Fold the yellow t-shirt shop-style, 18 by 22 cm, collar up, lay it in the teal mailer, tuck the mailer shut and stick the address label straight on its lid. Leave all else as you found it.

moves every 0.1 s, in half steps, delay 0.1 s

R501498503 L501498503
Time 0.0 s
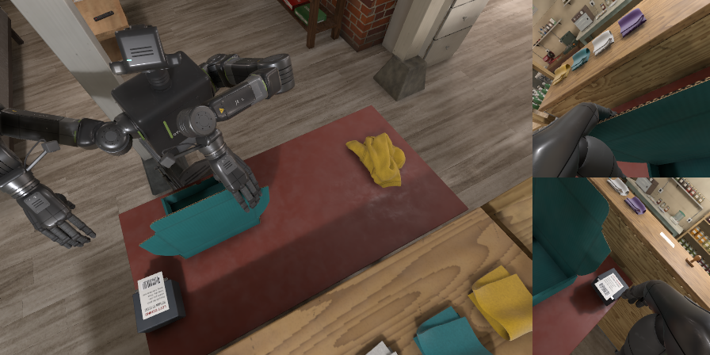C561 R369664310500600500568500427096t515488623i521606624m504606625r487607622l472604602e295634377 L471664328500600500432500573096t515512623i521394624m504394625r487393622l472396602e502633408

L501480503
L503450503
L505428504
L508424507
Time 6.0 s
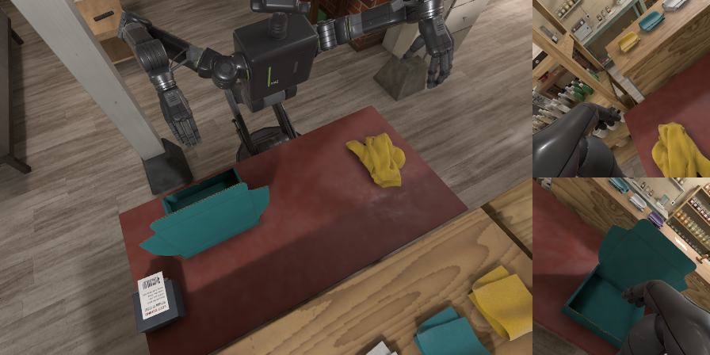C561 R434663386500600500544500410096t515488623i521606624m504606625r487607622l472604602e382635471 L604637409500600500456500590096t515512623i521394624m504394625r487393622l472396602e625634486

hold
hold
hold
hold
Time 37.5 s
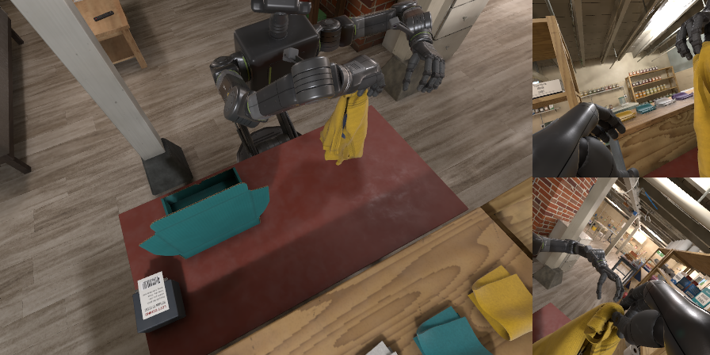C561 R551619375534591525573458553000t524557619i520572625m506542623r488555622l473557610e478640383 L605650407471566431476565572051t515486624i521420625m504421625r488419622l473417609e633667527

hold
hold
hold
hold
R519498519500502500500 L513498506503498497500
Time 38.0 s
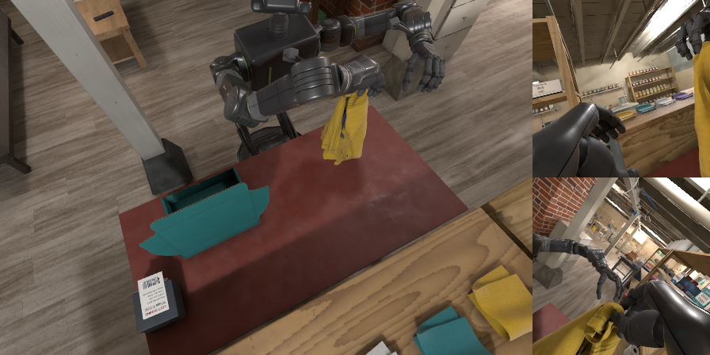C561 R551619375534591525573458553000t524557619i520572625m506542623r488555622l473557610e478640383 L605650407471566431476565572051t515486624i521420625m504421625r488419622l473417609e633667527

R542498539500504500500 L527498513508496496500
R557500552500506500500 L539498517511496493500
R555500552500506500500e519504506 L538500519513496494500e499498504
R550502546500506500500 L537500516513496494500e499498504
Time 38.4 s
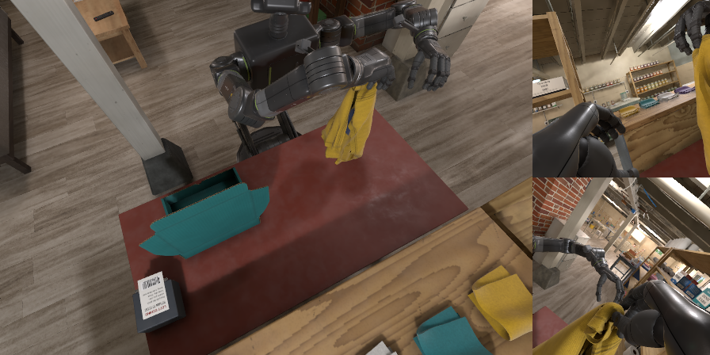C561 R560620383535591524575458551000t524557619i520572625m506542623r488555622l473557610e482641384 L612650410475571434476562575051t515486624i521420625m504421625r488419622l473417609e632667529

R545502544500506500500 L535500514513496494500e499498502
R539502540501506498500 L536500512513496494500e500496500
R536504537501508498500 L536502512513494492500e501496498
R532506531501508498500 L532502511513494492500e503498497
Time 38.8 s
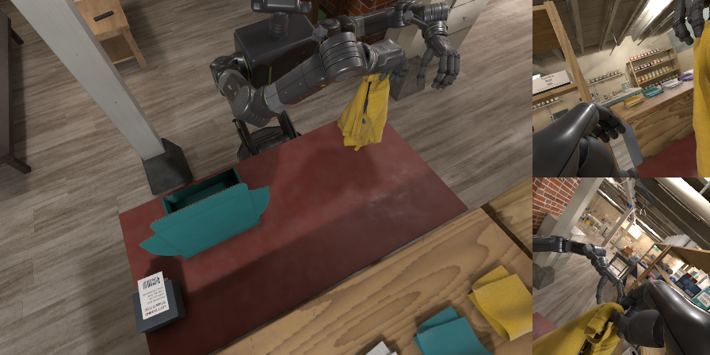C561 R569620390536591522577458548000t524557619i520572625m506542623r488555622l473557610e484641385 L619651413479577440476556580051t515486624i521420625m504421625r488419622l473417609e632666529

R527508528500508500500 L531504508513494492500e502496492
R518508521500506500500 L528504505513494492500
R512508514500506500500 L526504504515494492500
R502516507500508500500 L520504502515494492500
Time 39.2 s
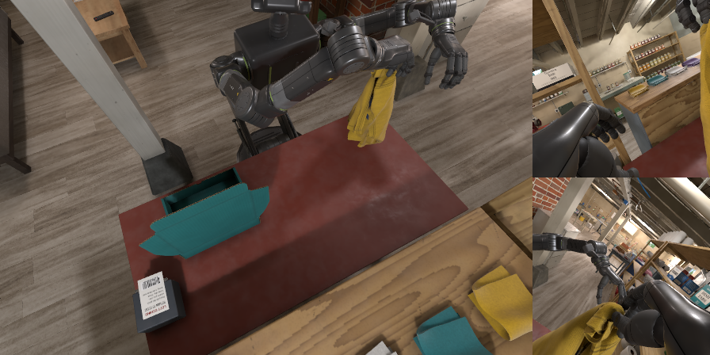C561 R574623395536591521580458544000t524557619i520572625m506542623r488555622l473557610e486643385 L626653414486583446476550583051t515486624i521420625m504421625r488419622l473417609e633665527

R494522500500510500500 L517504499515494492500
R487536496499508502500 L512506496515494492500
R482550492499508504500 L507506492517494493500
R475562486499508504500 L504508487516492495500
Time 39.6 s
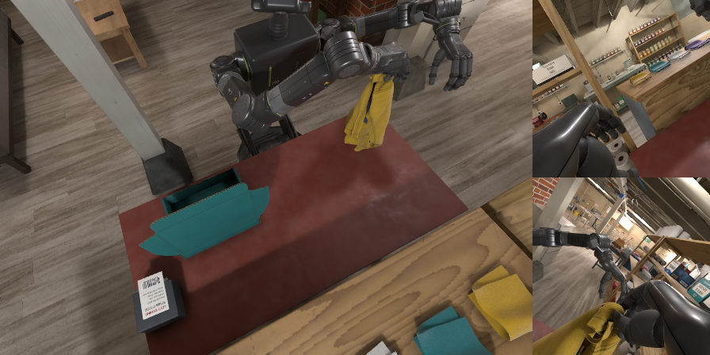C561 R573629394536592518583460539000t524557619i520572625m506542622r488555622l473557610e482649381 L629655414492589455475542587051t515486624i521420625m504421625r488419622l473417609e634664523

R471568484499510504500 L501510484516492495500
R468570483499510504500 L498512480516490497500
R467570485497510503500 L499512479518490497500
R467564485499512504500e451540482 L497512476518490497500
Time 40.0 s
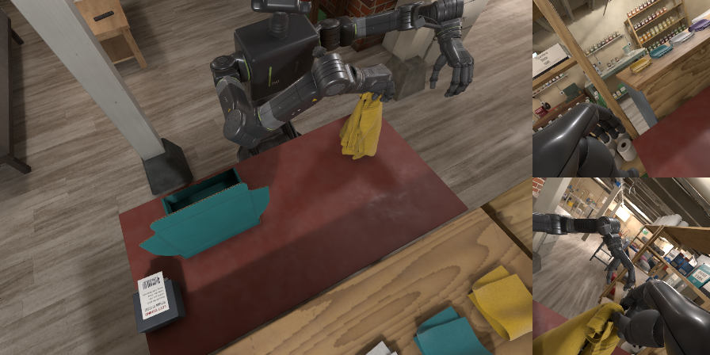C561 R568643390535593514586462534000t524557619i520572625m506542622r488555622l473557610e473659376 L630657410496594465470532590051t515486624i521420625m504421625r488419622l473417609e635662515

R466558487498516506500 L498512474518490497500e504480457
R466552487499518508500 L496514473516490497500
R464548488499520508500 L494514473516490495500
R465550486499520508500 L494518475516490497500
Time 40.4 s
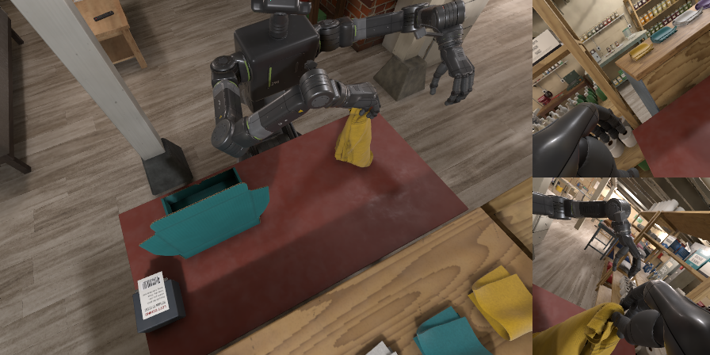C561 R562654387532594510591466524000t524557619i520572625m506542622r488555622l473557610e463664374 L630661406499597475465523591051t515486624i521420625m504421625r488419622l473417609e635658507

R463550484500522506500 L492518472516490497500
R463546484500520506500 L492516474516490497500
R461544485499520508500 L489518475516492497500
R461542485499520508500 L488516479515492499500
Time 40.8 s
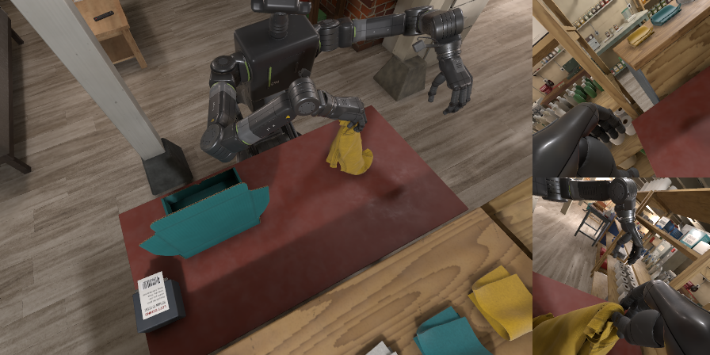C561 R556663384530595506594470513000t524557619i521572625m506542622r488555622l473557610e456668373 L629664401502599485460515590051t515486624i521420625m504421625r488419622l473417609e635657500

R461542485499520508500 L485518482513492498500
R461540483500520506500 L482520484511494499500
R461538483500518506500 L480520483506498500500
R461536483498518506500 L477522482506500502500
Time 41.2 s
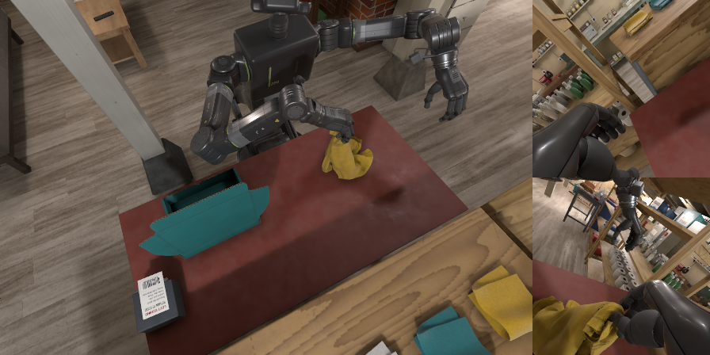C561 R548672380525597502597475499000t524557619i521572625m506542622r488555622l473557610e446671374 L627669397503600494456507589051t515486624i521420625m504421625r488419622l473417609e634655492

R461534485498516506500 L473522481
R461532485500516506500e458504507 L469524479504500501500
R461532483500516506500 L465524478504500501500
R461528483498516506500 L465522478506500502500
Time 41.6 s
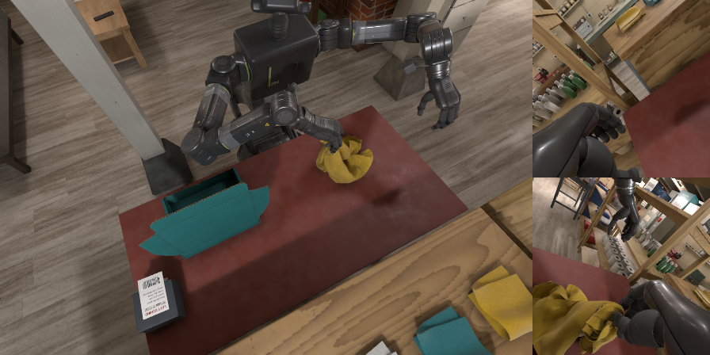C561 R541679377521598499597479488000t524557619i521572625m506542622r488555622l473557610e438673375 L621674393502600496456504590051t515486624i521420625m504421625r488419622l473417609e633655487

R461528483500516506500 L463522479
R461526483500516506500 L463524479503500503500
R465524484500516506500 L464522482503500503500
R475516492 L477514488
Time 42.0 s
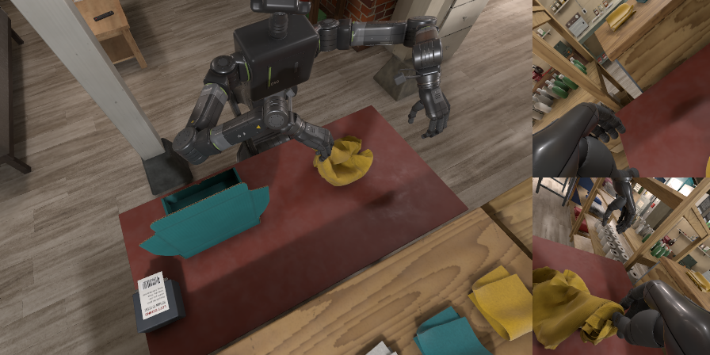C561 R533684373517598496596483478000t524557619i521572625m506542622r488555622l473557610e431674377 L614679389500600499456501590051t515486624i521420625m504421625r488419622l473417609e632656482

L489504496
R497498501
hold
hold
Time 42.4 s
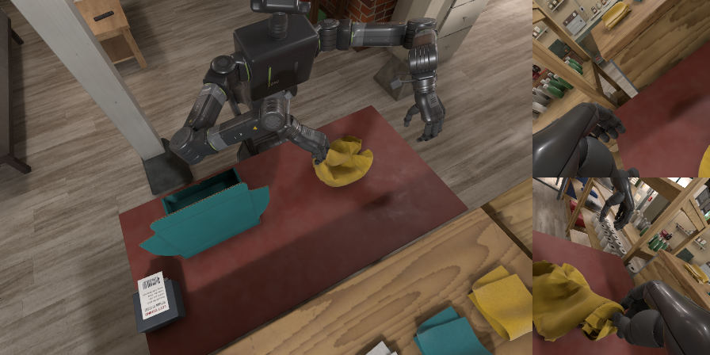C561 R532685373516599496596483476000t524557619i521572625m506542622r488555622l473557610e430674377 L613679389500600500456500590051t515486624i521420625m504421625r488419622l473417609e631656481

hold
hold
R500498500 L501498503
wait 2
R499498502
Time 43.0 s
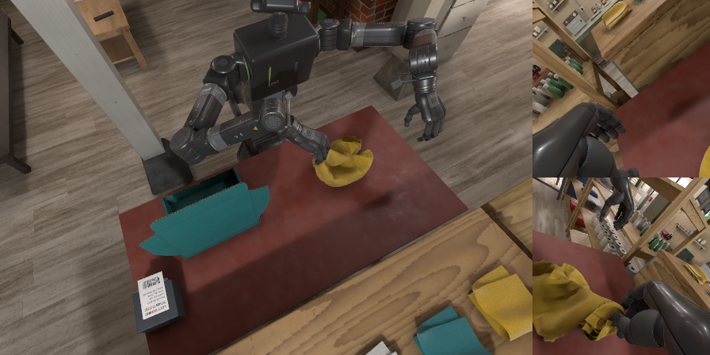C561 R532685373516599496596483477000t524557619i521572625m506542622r488555622l473557610e430674377 L614680389500600500456500590051t515486624i521420625m504421625r488419622l473417609e631656481

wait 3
L481510500500498500500
L463524498500496500500e496502486
L448538498500494500500e494500481
L449540496500494500500
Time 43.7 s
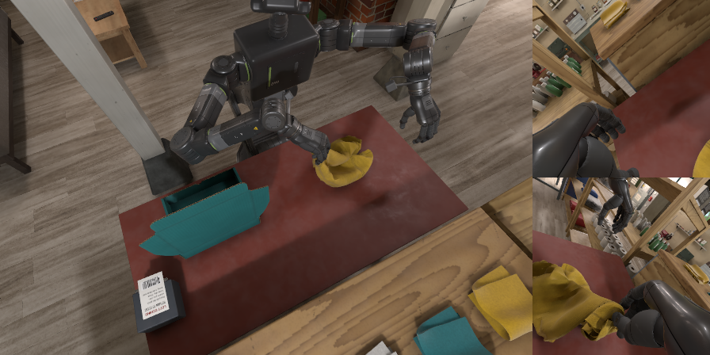C561 R532685373516599496596483477000t524557619i521572625m506542622r488555622l473557610e430675377 L608684388500600500454500589051t515486624i521420625m504421625r488419622l473417609e631657479

L449544496500492500500
L451550496500492500500
L449554496500490500500
L451556496500490500500
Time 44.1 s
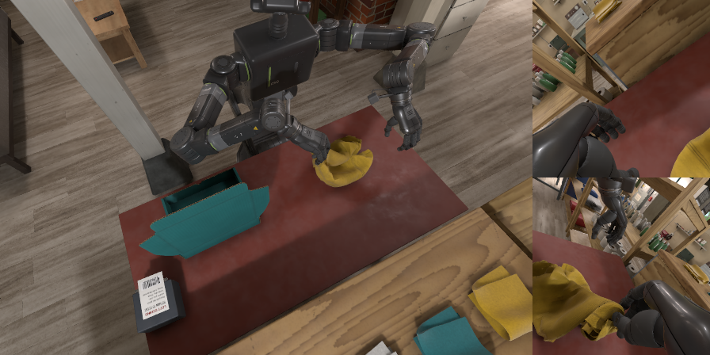C561 R532685373516599496596483477000t524557619i521572625m506542622r488555622l473557610e430674377 L599693387500600500449500586051t515486624i521420625m504421625r488419622l473417609e629659474

L453560497500492500500
L457562496500492500500
L461564498500490500500
L465562497500490500500e488522471
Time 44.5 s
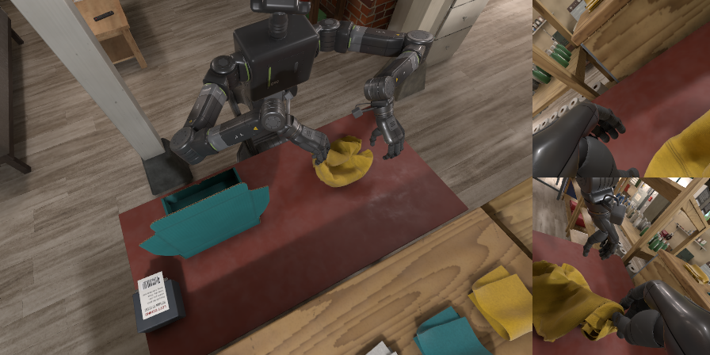C561 R532685373516599496596483477000t524557619i521572625m506542622r488555622l473557610e430674377 L590705386500600500444500583051t515486624i521420625m504421625r488419622l473417609e627664468

L468564496500492500500e487522470
L472562495500494500500
L478560497500494500500
L484560499500494500500
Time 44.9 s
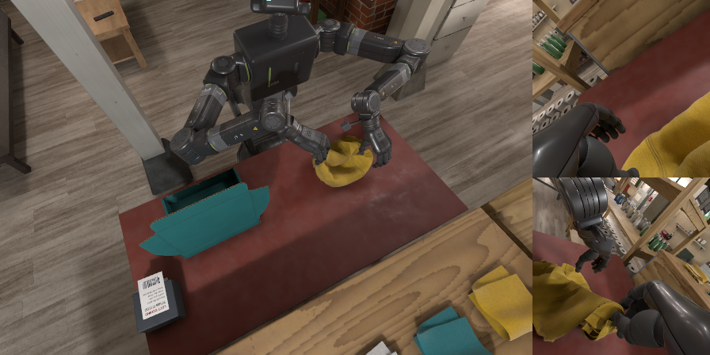C561 R532685373516599496596483476000t524557619i521572625m506542622r488555622l473557610e430675377 L585718385500600500440500580051t515486624i521420625m504421625r488419622l473417609e625669463

L491558501
L497552501
L499532502
hold
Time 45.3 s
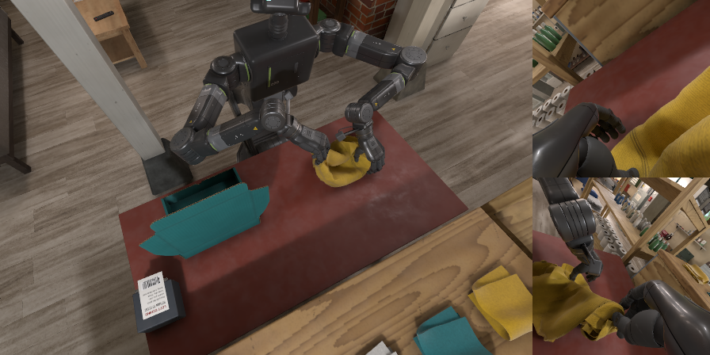C561 R532685373516599496596483477000t524557619i521572625m506542622r488555622l473557610e430675377 L584727385500600500438500579051t515486624i521420625m504421625r488419622l473417609e624673462

L499498502
L499498502
hold
Lt500499500
hold
L499500502
L499504502
hold
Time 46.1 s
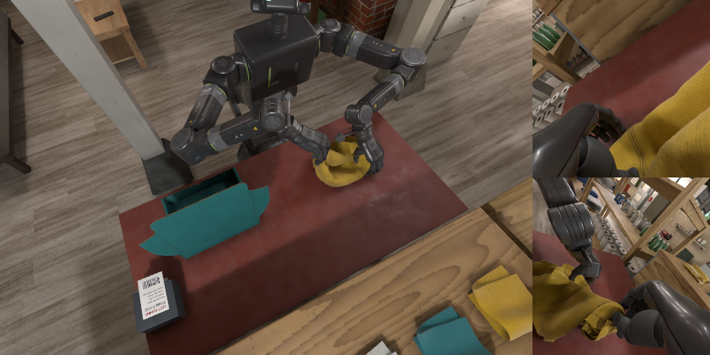C561 R532685373516599496596483477000t524557619i521572625m506542622r488555622l473557610e430675377 L584728385500600500439500579051t515486624i521420625m504421625r488419622l473417609e624675462

hold
hold
Lt500495500i500505500m500505500r500505500l500504500
hold
Li500505500m500505500r500505500l500504500
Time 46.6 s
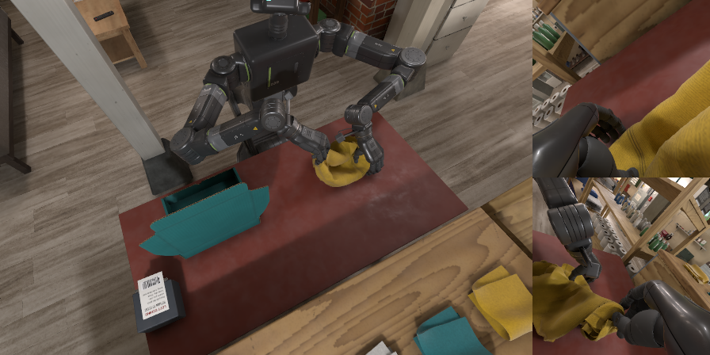C561 R532685373516599496596483477000t524557619i521572625m506542622r488555622l473557610e430675377 L584728385500600500438500579047t515485624i521422625m504423625r488422622l473419609e624675462

Lt500496500i500505500m500505500r500505500l500504500
Lt500496500i500505500m500505500r500505500l500504500
Lt500496500i500505500m500505500r500505500l500504500
Lt500495500i500505500m500505500r500505500l500504500
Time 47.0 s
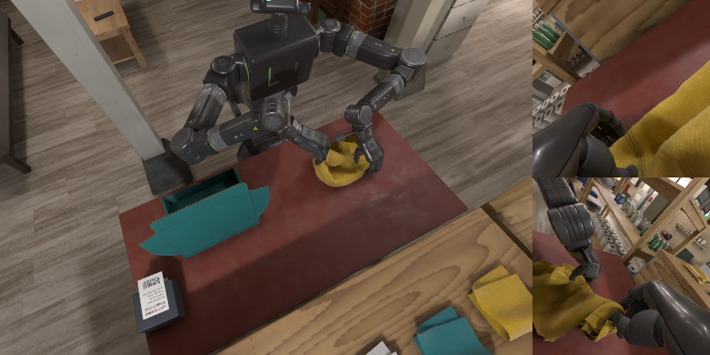C561 R532685373516599496596483477000t524557619i521572625m506542622r488555622l473557610e430675377 L584728385500600500438500579037t515482624i521429625m504430625r488429622l473425609e624675462

Li500505500m500505500r500505500l500504500
Lt500495500i500505500m500505500r500505500l500505500
Lt501495500i500505500m500505500r500505500l500505500
Lt501494500i500505500m500505500r500505500l500505500
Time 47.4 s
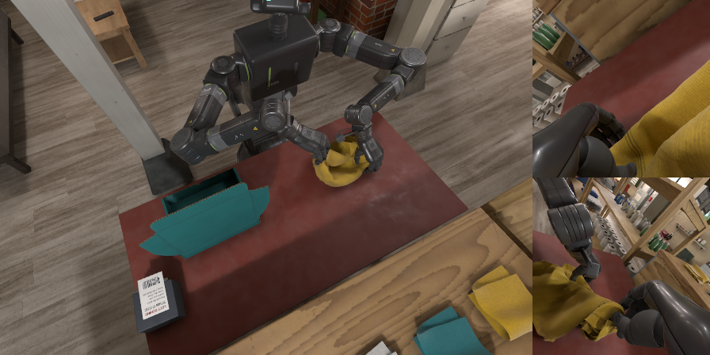C561 R532685373516599496596483477000t524557619i521572625m506542622r488555622l473557610e430675377 L584728385500600500438500579028t514479625i521435625m504436625r488435622l472430609e624675462

Lt501494500i500505500m500505500r500505500l500505500
Lt500494500i500505500m500505500r500505500l500505500
Lt500494500i500505500m500505500r500505500l500506500
Lt500493500i500505500m500505500r500505500l500506500
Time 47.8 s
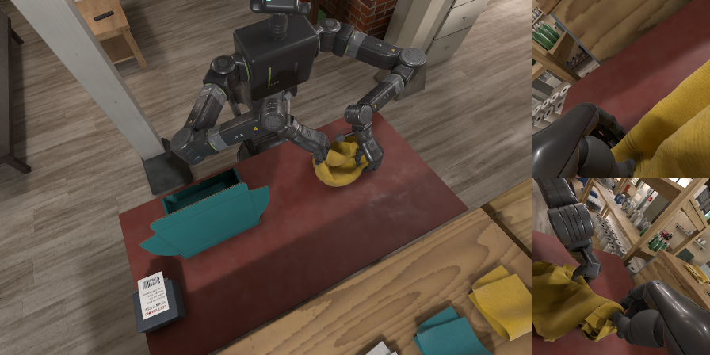C561 R532685373516599496596483477000t524557619i521572625m506542622r488555622l473557610e430675377 L584728385500600500439500579017t515473625i521441626m504442626r488441622l472437609e624675462

Lt500493500i500506500m500505500r500505500l500506500
Lt500493500i500506500m500505500r500505500l500506500
Lt500493500i500506500m500506500r500505500l500506500
Lt500492499i500506499m500506500r500506500l500506500
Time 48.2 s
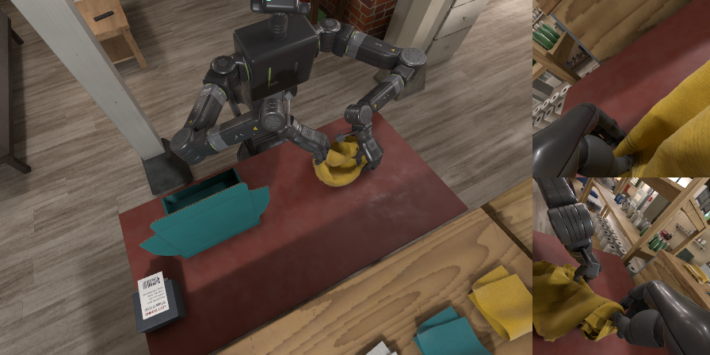C561 R532685373516599496596483477000t524557619i521572625m506542622r488555622l473557610e430675377 L584728385500600500439500579005t515468625i521447626m504448626r488447622l472444610e624675462

Lt500491499i500506498m500506499r500506500l500506500
Lt501490497m500503498l501505500
Lt503476491i499512495m500506496
Lt504464484i497519492m501509495
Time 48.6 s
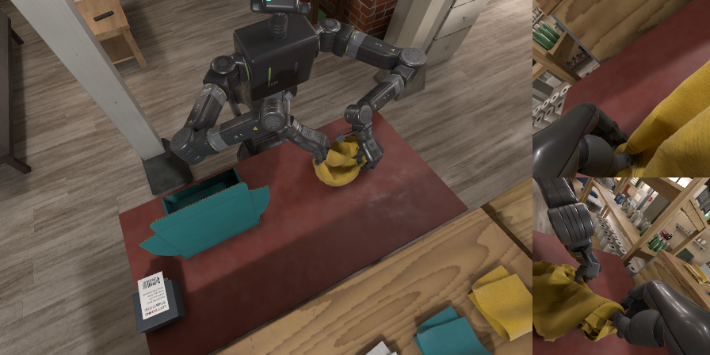C561 R532685373516599496596483477000t524557619i521572625m506542622r488555622l473557610e430675377 L584728385500600500439500579001t515466625i522449626m504450626r488452622l472450610e624675462

Lt505461481i497522490m501511494
Li496521490
Lt505461481m502511494
Lt506460481i497521490
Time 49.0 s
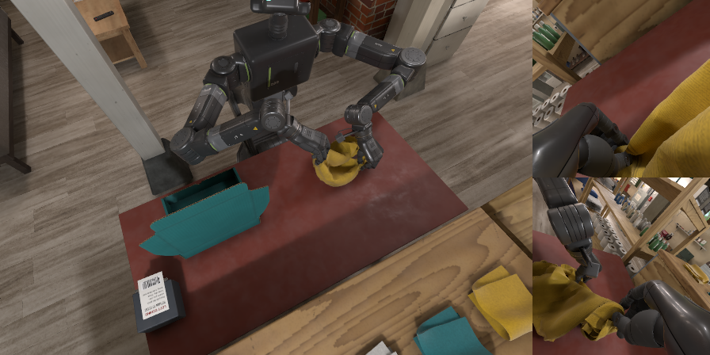C561 R532685373516599496596483477000t524557619i521572625m506542622r488555622l473557610e430675377 L584728385500600500438500579000t514465625i521450626m502451625r488453622l473451610e624675462

hold
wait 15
R499486497 L504482506e504484506
R496476492 L508462509500502500500
R495466490499502497500 L510444509
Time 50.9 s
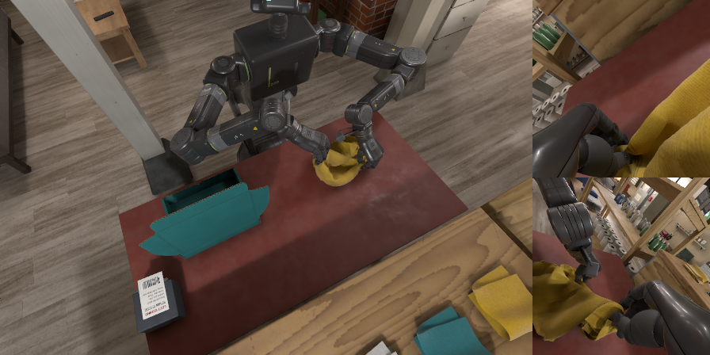C561 R532683372516599496596483477000t524557619i521572625m506542622r488555622l473557610e430674377 L585725385500600500439500579000t514464625i522450626m502450626r488453622l473451610e625672463

R495466490 L508440509500504500500
R495464490499504497500 L508438507500504500500
R497464489 L508438507500504500500
R497464489499504497500 L508438507498504499500
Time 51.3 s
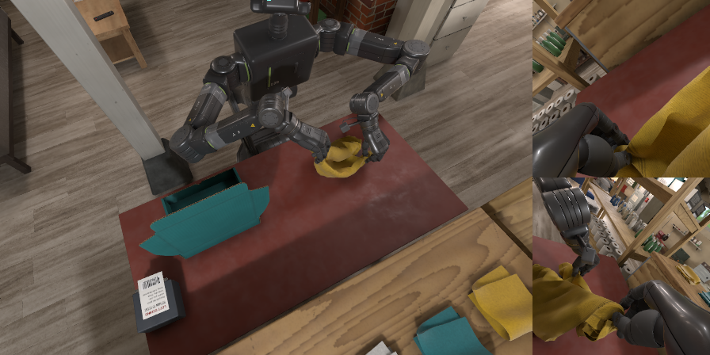C561 R531678370518598495595482475000t524557619i521572625m506542622r488555622l473557610e431672377 L586716386500600500440500580000t514464625i522450626m502450626r488453622l473451610e626669465

R496462488499504497500 L508436507497506497500e506468515
R495460490499504496500 L510432508495508496500e505466516
R495460490499504496500 L508428507493508496500e506468519
R497460489499504497500 L510428509493508496500e506472519
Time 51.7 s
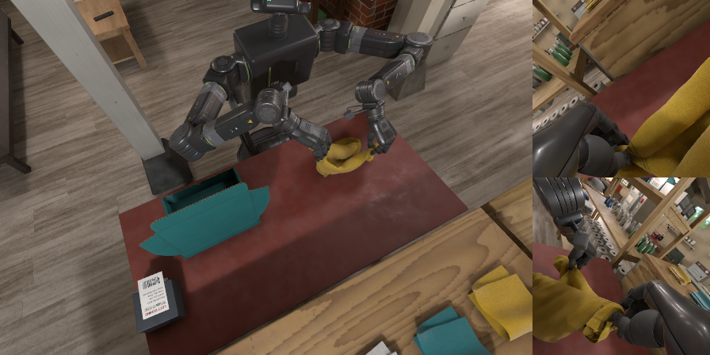C561 R531670367520598495594479472000t524557619i521572625m506542622r488555622l473557610e431668376 L588702387502600497444504583000t514464625i522450626m502450626r488453622l473451610e627661468

R497458489497506497500 L510428509493508496500e505472518
R497456489 L510426508493508496500m503512494e505472518
R496452488497506495500 L510420508493508496500t506460480m503513494
R495452490499504496500 L510420509493508496500
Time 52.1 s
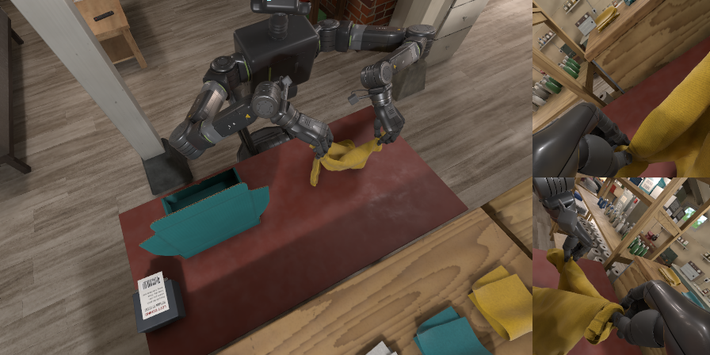C561 R530662364522597493593477470000t524557619i521572625m506542622r488555622l473557610e433665376 L590688388504600492449509586000t514464625i522450626m501450626r488453622l473451610e628656472

R497452491499504496500 L508420509493508496500
R497454491499504496500e506472502 L506420506493510496500
R499454491497504495500e506474502 L506422506493510496500
R497454491497504495500 L504422506491508495500
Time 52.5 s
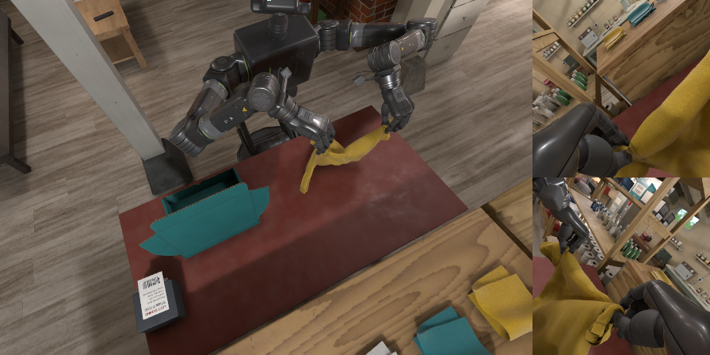C561 R530655362524597492591475468000t524557619i521572625m506542622r488555622l473557610e434662376 L592675389506599488454514588000t514464625i522450626m502451626r488453622l473451610e628652474

R499452491497504497500 L504422506491506495500
R497454491499504497500 L503424503490506497500
R496454492499504497500 L503424503490506497500e493470508
R498456493499504496500 L503424503490504497500
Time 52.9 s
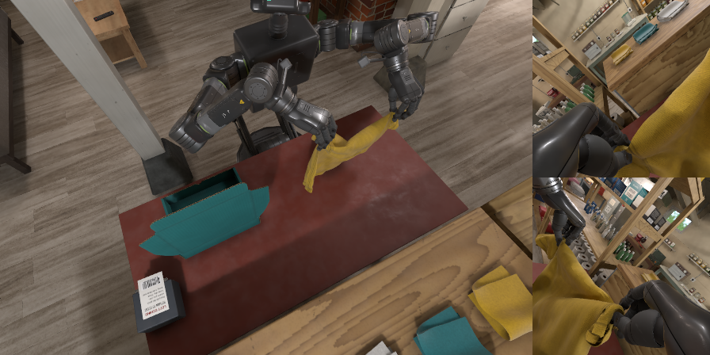C561 R530646360526596490590472466000t524557619i521572625m506542622r488555622l473557610e435657376 L593661390508598482458520589000t514464625i522450626m502451626r488453622l473451610e627647476

R497456495497504495500 L503426503493504496500
R498458493 L502430501493504496500
R498458493497502497500 L503434499492504498500
R500462494499502497500 L502436501492504498500
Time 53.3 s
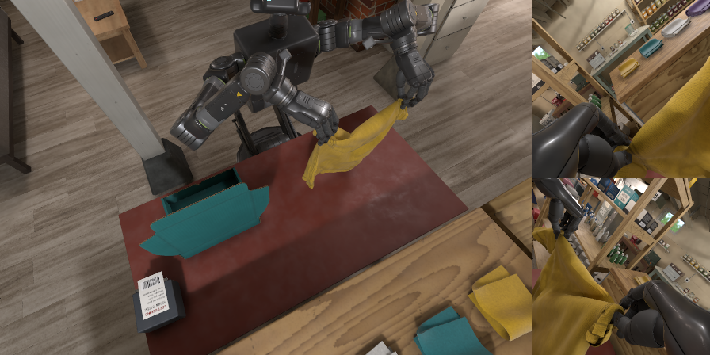C561 R529638358528595489588470464000t524557619i521572625m506542622r488555622l473557610e437654377 L593647389510597477461526589000t514464625i522450626m502451627r488453622l473451610e626642477

R499462497499504497500 L504438501492504498500
R499464497499504496500 L502438501491504495500
R497464497 L503440499493504496500
R499464497497502497500 L501442498492504498500e488476498
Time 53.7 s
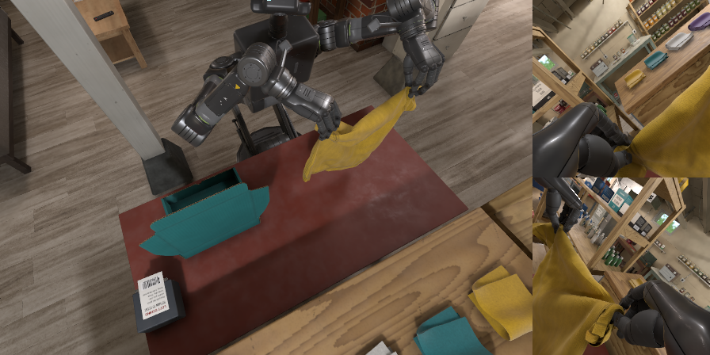C561 R529631357530595487587467463000t524557619i521572625m506542622r488555622l473557610e440649377 L594634389512595471465531588000t514463625i522450626m502451627r488453622l473451610e623637476

R499466497499502497500 L501446498494502498500e489478501
R500476500499502497500 L500462500494502498500
L499484502
hold
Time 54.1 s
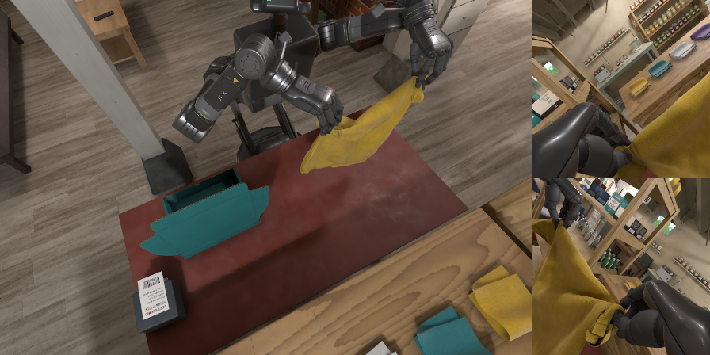C561 R529626356531594486586466462000t524557619i521572625m506542622r488555622l473557610e441647378 L594627388512594468466534588000t514463625i522450626m502451627r488453622l473451610e622634476

hold
hold
hold
R497498501
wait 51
B500501500
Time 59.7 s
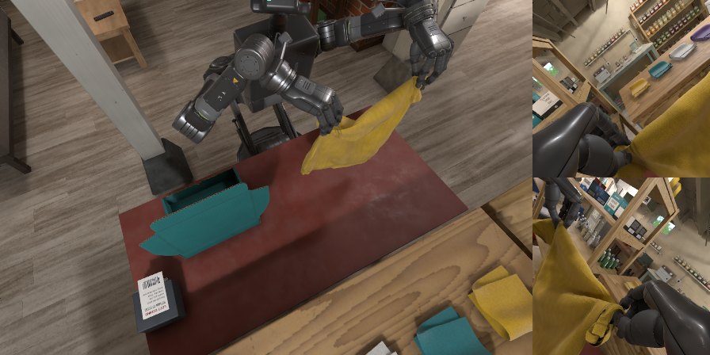C561 R529627356531594486586466462000t524557619i521572625m506542622r488555622l473557610e441647378 L594627388512594468466534588000t514463625i522450626m502451627r488453622l473451610e622634476

B503510500
B508525500
B513539499
B515544500
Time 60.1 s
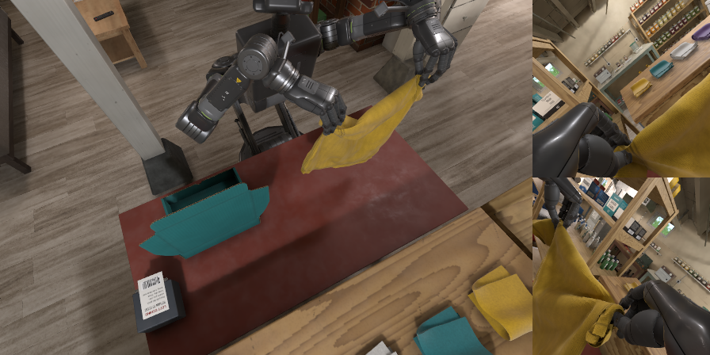C561 R537627357532594486586465462000t524557619i521572625m506542622r488555622l473557610e451647379 L602627389513594468467535588000t514463625i522450626m502451627r488453622l473451610e631635478

B514539500
B509526500
hold
hold
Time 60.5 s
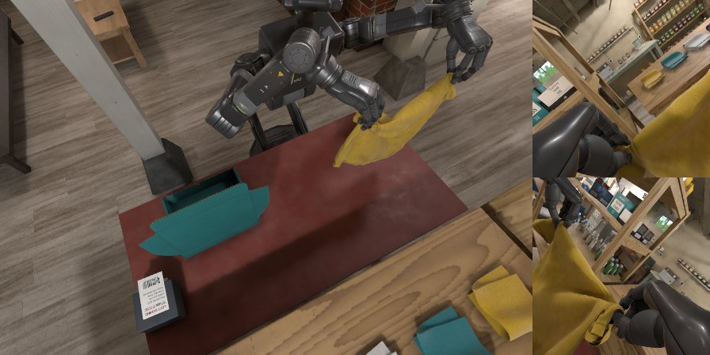C561 R553627359530594486586467462000t524557619i521572625m506542622r488555622l473557610e462647381 L618628391511594468466534588000t514463625i522450626m502451627r488453622l473451610e643634479

hold
hold
hold
hold
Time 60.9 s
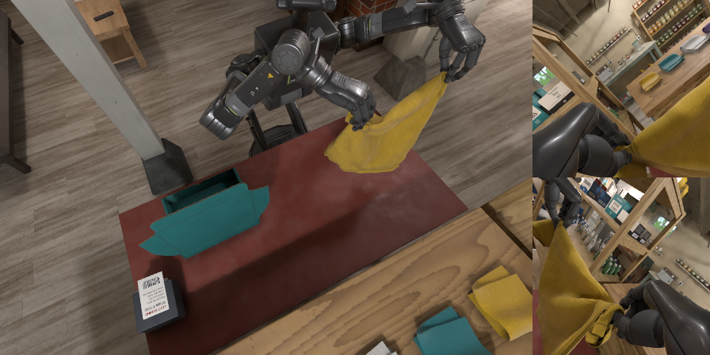C561 R549627359531594486586466462000t524557619i521572625m506542622r488555622l473557610e462647381 L614627391512594468467534588000t514463625i522450626m502451627r488453622l473451610e643634479

hold
hold
hold
hold
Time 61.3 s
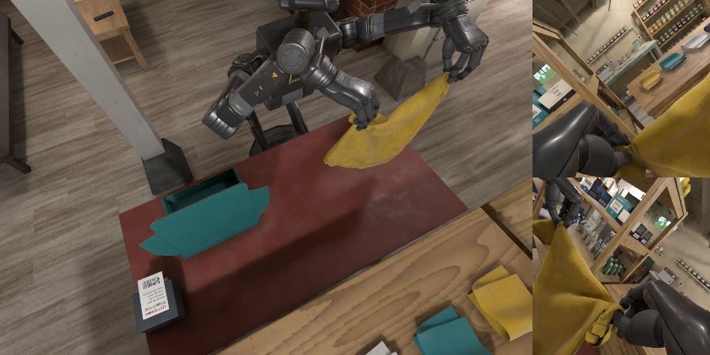C561 R550627359531594486586466462000t524557619i521572625m506542622r488555622l473557610e462647381 L615627391512594468466534588000t514463625i522450626m502451627r488453622l473451610e643634479

hold
hold
hold
R491504516 L492502516
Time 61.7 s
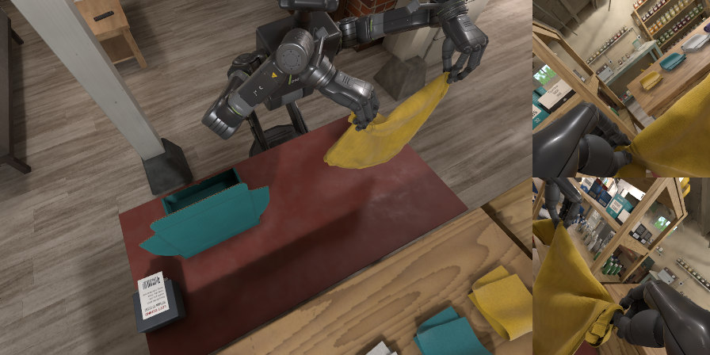C561 R550627359531594486586466462000t524557619i521572625m506542622r488555622l473557610e462647381 L615627391512594468466534588000t514463625i522450626m502451627r488453622l473451610e643634479

R482512530500502500500 L484506530
R474518540 L479508544
R475518544500502500500 L477510545
R475520544500502500500 L479512546
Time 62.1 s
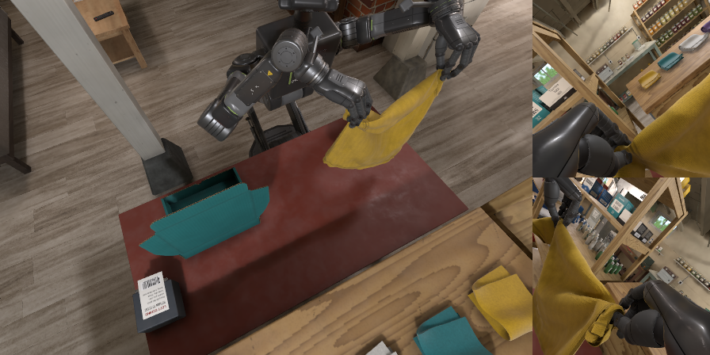C561 R547629364531594486585466461000t524557619i521572625m506542622r488555622l473557610e458649381 L612629396512594468466535588000t514463625i522450626m502451627r488453622l473451610e644635481

R475522544500502500500 L479512546
R472522546500504500500 L477512549
R469522549 L474514553
R468524553 L474514555e506496527
